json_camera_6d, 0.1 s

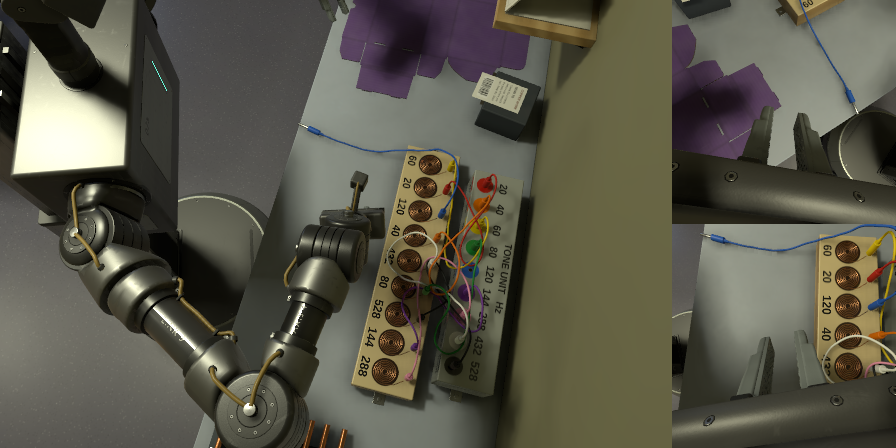R 42 -21 1027, 12 -23 97, 99 -4 -14, 23. L 4 -467 1171, 41 71 58, -83 55 -8, 23. Base. Camera 1138, 0 -36 -93
{"right": {"position": [0.042, -0.021, 1.027], "rotation": [-0.071, -0.973, -0.218, 0.990, -0.041, -0.137], "gripper": 0.023}, "left": {"position": [0.004, -0.467, 1.171], "rotation": [0.373, 0.449, -0.812, -0.833, 0.547, -0.080], "gripper": 0.023}, "base": [0.000, 0.000, 0.000]}

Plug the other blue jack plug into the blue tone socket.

{"right": {"position": [0.029, -0.073, 1.066], "rotation": [-0.258, -0.943, -0.209, 0.966, -0.259, -0.025], "gripper": 0.023}, "left": {"position": [0.003, -0.466, 1.169], "rotation": [0.372, 0.449, -0.813, -0.833, 0.547, -0.079], "gripper": 0.023}, "base": [0.000, 0.000, 0.000]}
